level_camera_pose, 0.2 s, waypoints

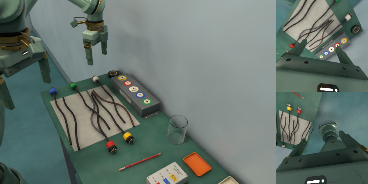R -258 326 447, 0 100 0, -40 0 -92, 110. L -155 428 838, 0 100 0, 40 0 92, 98. Camera 1525, 2 58 81, 100 -3 0
R435582362500600500460500408110 L461607460500600500540500592098

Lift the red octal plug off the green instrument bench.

L463608460504600501540498592058
